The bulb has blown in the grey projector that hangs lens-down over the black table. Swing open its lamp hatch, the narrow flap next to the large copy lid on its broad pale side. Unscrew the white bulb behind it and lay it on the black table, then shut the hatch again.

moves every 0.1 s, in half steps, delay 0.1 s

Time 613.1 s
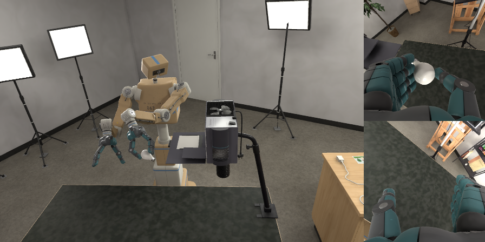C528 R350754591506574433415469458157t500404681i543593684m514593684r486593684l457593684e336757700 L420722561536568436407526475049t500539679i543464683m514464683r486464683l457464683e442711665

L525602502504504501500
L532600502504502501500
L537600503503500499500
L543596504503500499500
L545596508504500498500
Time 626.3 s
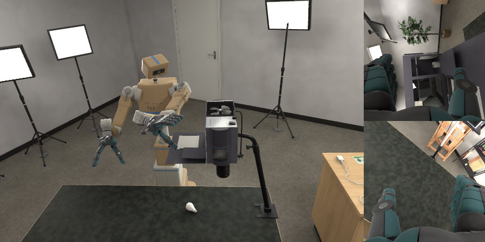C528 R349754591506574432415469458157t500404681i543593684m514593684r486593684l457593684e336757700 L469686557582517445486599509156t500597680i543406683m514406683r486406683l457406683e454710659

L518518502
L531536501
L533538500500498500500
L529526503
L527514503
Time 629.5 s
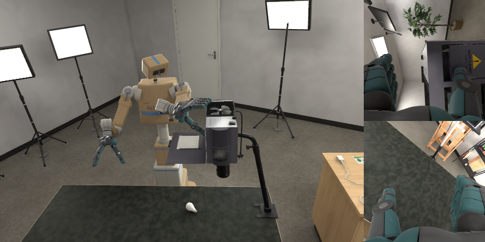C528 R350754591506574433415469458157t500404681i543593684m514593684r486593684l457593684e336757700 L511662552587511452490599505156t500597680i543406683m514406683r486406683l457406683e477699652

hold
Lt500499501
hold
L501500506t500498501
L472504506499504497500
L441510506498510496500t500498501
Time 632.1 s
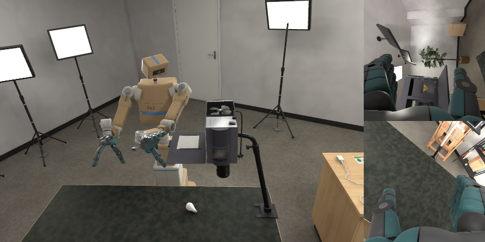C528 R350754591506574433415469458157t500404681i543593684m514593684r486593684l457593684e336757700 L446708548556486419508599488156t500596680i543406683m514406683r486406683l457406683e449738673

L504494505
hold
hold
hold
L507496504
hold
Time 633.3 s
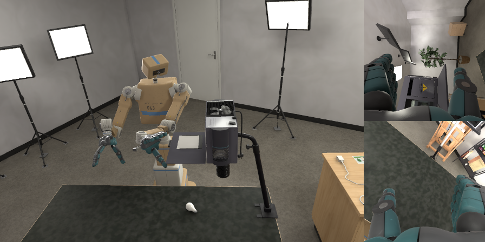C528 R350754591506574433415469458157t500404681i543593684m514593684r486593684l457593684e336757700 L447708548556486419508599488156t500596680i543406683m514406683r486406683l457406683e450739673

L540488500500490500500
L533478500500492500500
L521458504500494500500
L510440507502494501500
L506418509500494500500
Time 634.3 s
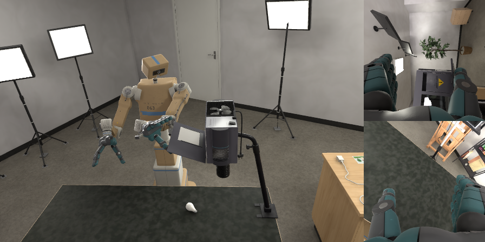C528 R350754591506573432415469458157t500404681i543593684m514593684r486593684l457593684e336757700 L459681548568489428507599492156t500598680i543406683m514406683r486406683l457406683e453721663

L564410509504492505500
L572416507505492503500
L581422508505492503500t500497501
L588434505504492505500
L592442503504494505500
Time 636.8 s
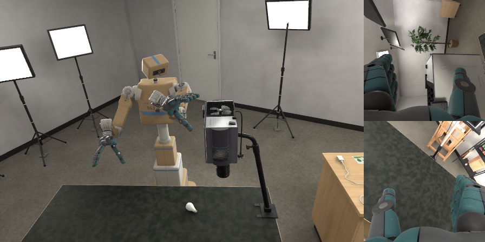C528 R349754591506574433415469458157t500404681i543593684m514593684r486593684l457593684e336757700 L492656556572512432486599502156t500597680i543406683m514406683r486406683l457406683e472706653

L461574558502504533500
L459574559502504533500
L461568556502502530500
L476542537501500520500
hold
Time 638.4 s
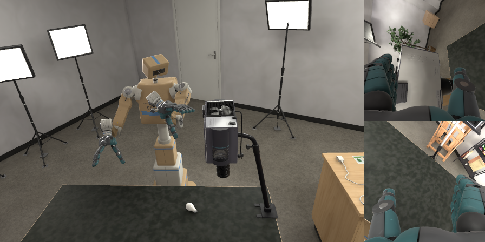C528 R350754591506574433415469458157t500404681i543593684m514593684r486593684l457593684e336757700 L479678572562534429455589504156t500596681i543406683m514406683r486406683l457406683e466722659

done
